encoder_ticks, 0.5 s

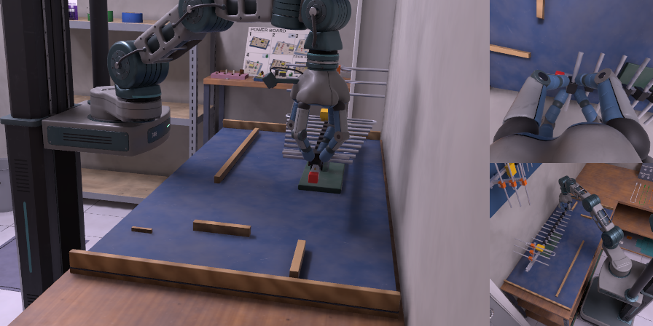R joints 46 -18 51 45 0 85 -84, 633 -354 159, 0 0 -100, 55 84 0, 19, tips 0 -18 157, 22 0 157, 0 20 157, -22 0 157. Torso joints 585. Base. Camera 696 -1388 445, -18 94 -29, 98 20 3
2568,1838,2628,2557,2045,3010,1095,19,0,-18,157,22,0,157,0,20,157,-22,0,157,585,0,0,2048

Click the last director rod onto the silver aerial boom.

2581,1821,2623,2596,2042,2968,1107,4,0,-12,154,9,0,151,0,8,151,-9,0,151,585,0,0,2048
